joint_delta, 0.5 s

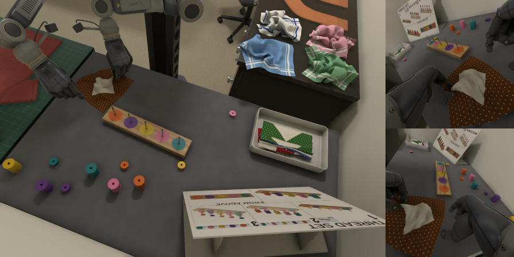R joints 13 34 -29 54 56 -73 -49, 516 -55 57, -27 17 -95, 53 85 0, 33, tips 15 13 124, 15 80 125, 6 44 74, -10 40 66, -21 39 59. L joints -26 9 -32 80 -34 -94 118, 384 18 27, 17 -11 -98, -53 -84 0, 0, tips 15 -40 123, 17 -54 125, 7 -45 63, -10 -43 56, -22 -42 51. Torso joints 716. Base. Camera 890 443 740, -49 -9 -87, -33 94 9

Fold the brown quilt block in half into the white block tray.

R502435483578453526527501t499500500i500500500m500500499r500500500l500500500 L518411501563399603574500t503472486i506529484m500500501r500501500l501500500 B500500500
